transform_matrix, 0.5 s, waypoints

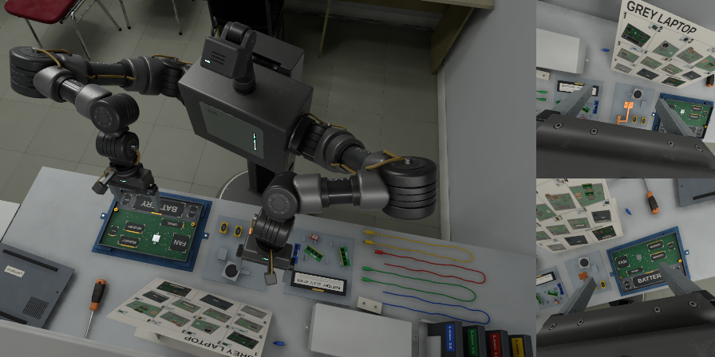R 455 -121 342, 30 11 -95, 22 -97 -4, 110. L 457 278 343, 31 2 -95, 26 -96 7, 110. Base. Camera 600 371 1239, -38 -21 -90, -48 88 0
right matrix: 0.929 0.220 0.298 0.455 0.195 -0.974 0.111 -0.121 0.314 -0.045 -0.948 0.342; gripper: 0.110
left matrix: 0.915 0.264 0.307 0.457 0.272 -0.962 0.016 0.278 0.299 0.068 -0.952 0.343; gripper: 0.110
base: 0.000 0.000 0.000

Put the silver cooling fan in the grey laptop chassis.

right matrix: 0.929 0.220 0.298 0.456 0.197 -0.975 0.108 -0.117 0.314 -0.042 -0.949 0.343
left matrix: 0.916 0.259 0.307 0.456 0.270 -0.963 0.008 0.282 0.298 0.076 -0.952 0.343
base: 0.000 0.000 0.148
